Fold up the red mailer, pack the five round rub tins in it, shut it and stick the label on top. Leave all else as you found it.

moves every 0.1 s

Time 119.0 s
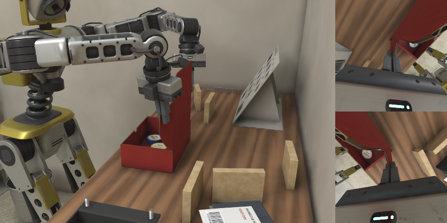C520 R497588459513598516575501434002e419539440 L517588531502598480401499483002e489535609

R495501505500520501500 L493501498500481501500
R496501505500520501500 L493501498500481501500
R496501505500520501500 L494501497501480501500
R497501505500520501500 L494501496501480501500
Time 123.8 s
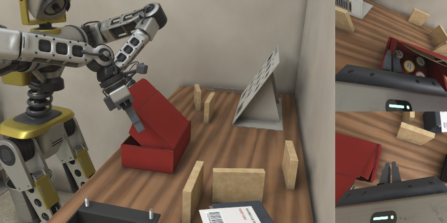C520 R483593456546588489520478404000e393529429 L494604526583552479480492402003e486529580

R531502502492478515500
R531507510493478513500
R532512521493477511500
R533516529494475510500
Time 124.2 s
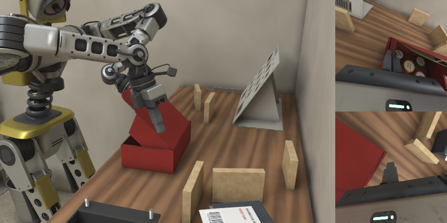C520 R497597462531595493554476420000e412529437 L494604526583552479480492402003e485529580

R534518532495475509500e546512532
R533519532495475509500e543514536
R530520532495475509500
R527523532496475509500
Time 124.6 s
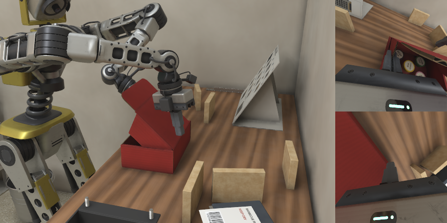C520 R510605476519598496583482447000e431536453 L494604526583552479480492402003e485529580

R521528530497475509500
R513533527499477510500
R506532518500484508500
R501528509500492505500
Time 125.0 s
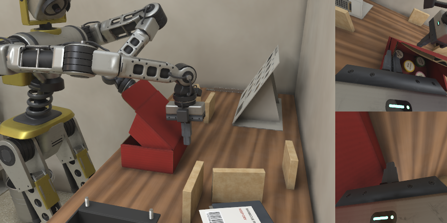C520 R514619486507600498596493473000e442549468 L494604526583552479480492402003e485529580

R498517503500498502500
R497507501500500501500
R498501500
R499500500
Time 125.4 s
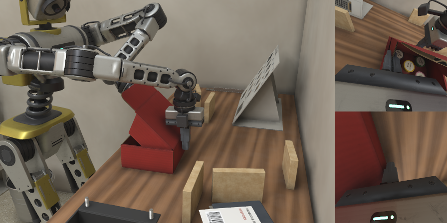C520 R513622487505600499596495473000e442552469 L494604526583552479480492402003e485529580

hold
hold
L501502501500500501522
hold
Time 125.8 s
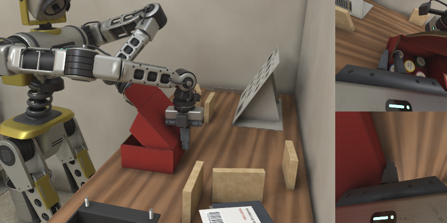C520 R513622486505600498596495473000e442551469 L494604527583552479480492402024e486529580

hold
hold
L498498500501500501500
L487487504504503504500
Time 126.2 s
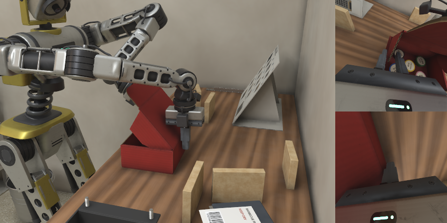C520 R513621486505600499596495473000e442551469 L493603527582554479480493402025e486529580

L475474507508506508507
L470467502509505512500
L470467493507504514513e489472512
L473468485505502513500
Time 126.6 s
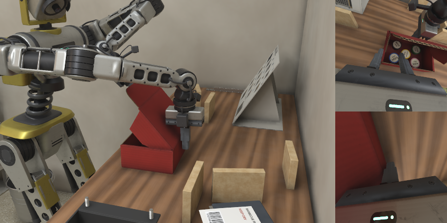C520 R513621486505600499596495473000e442551469 L481590526570569480473499404044e482518587

L475468480504501512519
L476468475503500508500
L479469472501500503507
L486473467499500497500
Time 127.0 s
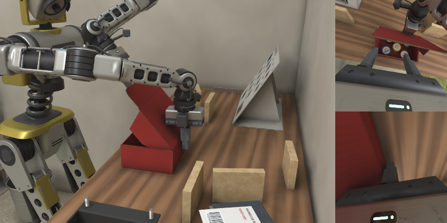C520 R513621486505600499596495473000e442551469 L471576515563576482473500404070e477512582

L493477465498500493500e480488470
L497487476498500494500
L499495491499500497500
hold
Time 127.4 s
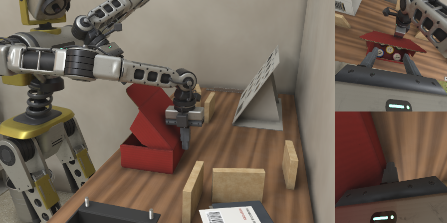C520 R513621486505600498596495473000e442551469 L470572507568571481473500404070e472508573

L501500501
hold
hold
L510499497499500497500
L519499493498500495500
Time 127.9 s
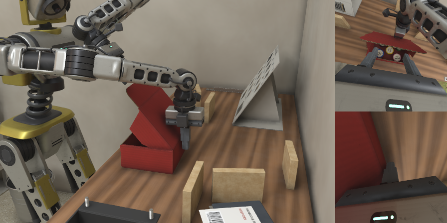C520 R513621486505600499596495473000e442551469 L472571507569569481473500404070e472508573

L518501494499500496500
L509505497
L501510500500500499500
L497517501500500498500
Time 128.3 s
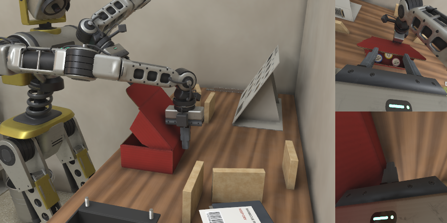C520 R513621486505600498596495473000e442551469 L475572506572566480473500404070e472509573

L495523502499500497500
L493527502499500496500
L495530502499500497500e496510481
L497531501499500497500e496511481
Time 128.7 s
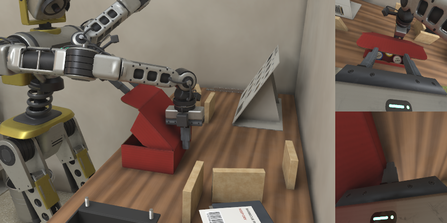C520 R514621486506600498596494473000e442551469 L471581507576562478473500404070e471512566

L499528501499500496500
L500525500500500496500
L501522500500500498500
L503520499500500498500
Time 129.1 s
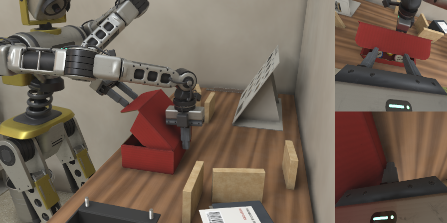C520 R513621486505600498596495473000e442551469 L470591507579557478473500404070e470517559

L505519499500500498500
L505518499499500497500
L507517498
L508517498500500498500e503515494
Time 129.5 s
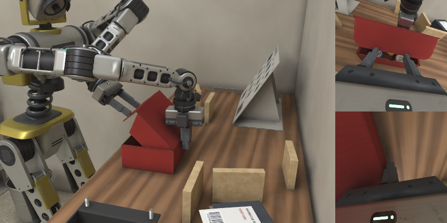C520 R513621486505600498596495473000e442551469 L472598506581554477473500404070e470522555

L509516498500500498500e507520496
L509516498500500497500e508520497
L510515498499500497500e507520498
L509513498e507519500
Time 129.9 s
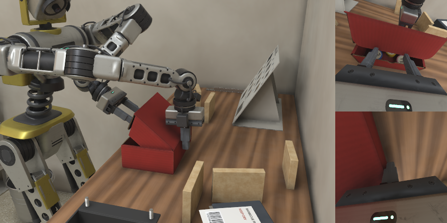C520 R513621486505600498596495473000e442551469 L476604505583550476473500404070e472530554

L506508499500500499500e507514502
hold
hold
hold
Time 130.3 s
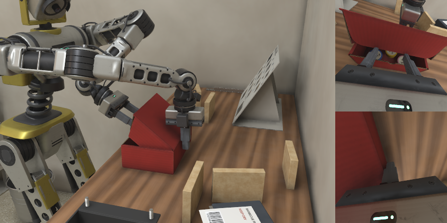C520 R513621486505600498596495473000e442551469 L477606505584549476473500404070e474534554

R499506500500500499500 L501501500
R499512499500500498500e498501497
R499516499 L500503500
R500515499499500498500 L500504500
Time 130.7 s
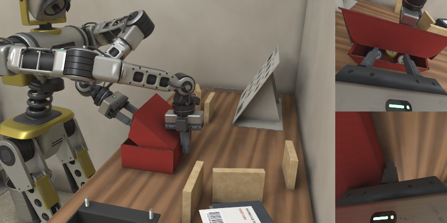C520 R513625486507600499596493473000e442552469 L477607505583550476473500404070e474534554

R501516499 L499506500
R501520499499500498500 L499506500
R502521499499500497500 L499506500
R502520499 L499505500
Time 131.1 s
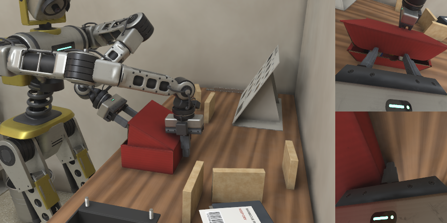C520 R514628486508600499596492473000e442554469 L475610506583550476473500404070e474536553

R502518499 L500503499
L502501499
hold
hold
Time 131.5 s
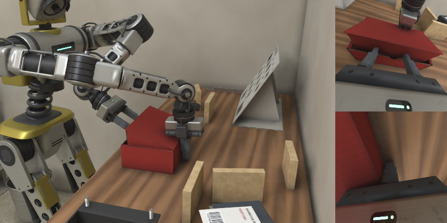C520 R514630486508600499596492473000e443556470 L475611506583550476473500404070e474537552

hold
L493493504501500504496
L486487508502500508489
L492483509504499512500e510482520
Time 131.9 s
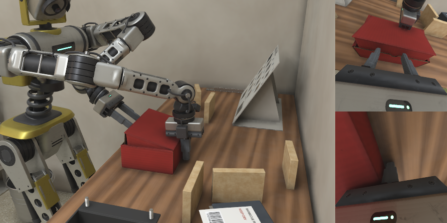C520 R514631486508600498596492473000e443556470 L471608508579557478473500404059e475535554

L501482508505500515492e513480529
L505481507504500516500e515482535
L507482507504500516494e514486536
L511483506505500516500
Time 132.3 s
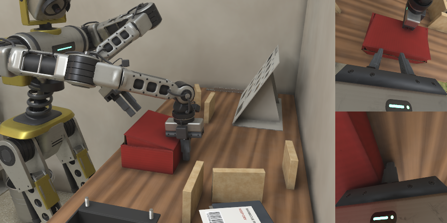C520 R514631486508600498596491473000e442556470 L473600511564575482473500404045e481528568

L517486506504500514500
R501505499499500498500 L522501504502500509500
R501503498 L524517502
R500493496498500496500 L516522500
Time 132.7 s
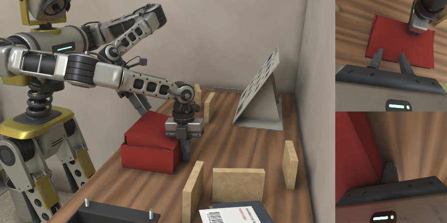C520 R514631486509600498596491473000e442556470 L482602513555582485473500404045e485529579

R500480492498500493500 L506518500
R499469489498500491500 L500514499
R498467490498500491500e487471478 L499513499
R496468491498500492500e486472480 L499514500
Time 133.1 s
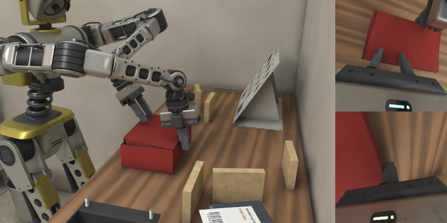C520 R513618482521598494594479474000e438546461 L483608513555582484473500404045e486533578

R494468490498500493500e484473481 L500513500
R492468491498500493500 L501510500
R491472493498500494500 L501507500
R495484496499500496500 L500505500
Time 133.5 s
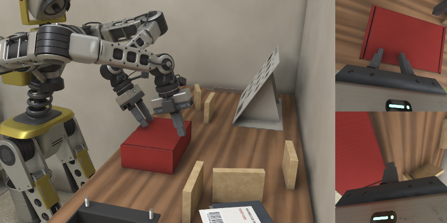C520 R510606478530595492591468474000e431536453 L483611512555582484473500404045e487536577

R499495498
hold
hold
R500489490507509498510 L504481506501501501500e500485513
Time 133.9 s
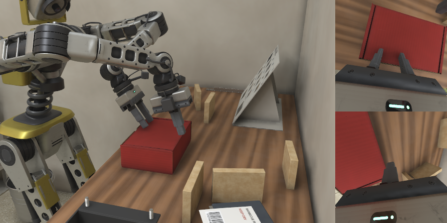C520 R510605478531595492591468473000e430535452 L483611513555582485473500404045e487536577

R499478479515519496508 L510464514501501503504e500475528
R499474473519523495500 L519466526501502505500e503479547
R499478474519523495503 L526480537502503507500e504490558
R501484474519523495500 L531489544503503508500
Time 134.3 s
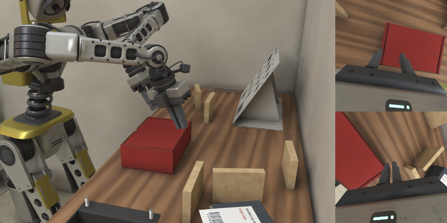C520 R510595467538592506573474437008e422534443 L492599525548587485469500405049e488528595

R501490473519523495500 L531491544503503508506
R500496472519523495500 L530492544504503508500
R500499473519522495505e480509484 L531491544504503508500
R500500473519522495500e481508486 L531491544503503509500
